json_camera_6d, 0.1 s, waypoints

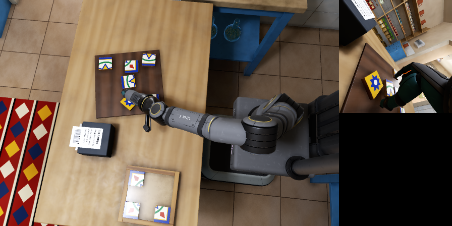R -141 -66 1016, -10 -14 99, -86 -49 -16, 41, tips 13 2 105, 13 76 105, 5 36 62. Base. Camera 1032, -1 -26 -97
{"arm": {"position": [-0.141, -0.066, 1.016], "rotation": [-0.507, 0.859, 0.074, -0.857, -0.492, -0.156], "gripper": 0.041, "thumb": [0.013, 0.002, 0.105], "index": [0.013, 0.076, 0.105], "middle": [0.005, 0.036, 0.062]}, "base": [0.000, 0.000, 0.000]}

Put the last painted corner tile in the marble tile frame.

{"arm": {"position": [-0.145, -0.104, 1.029], "rotation": [-0.368, 0.909, 0.195, -0.928, -0.346, -0.138], "gripper": 0.041, "thumb": [0.013, 0.003, 0.105], "index": [0.013, 0.076, 0.105], "middle": [0.005, 0.036, 0.062]}, "base": [0.001, 0.001, 0.000]}
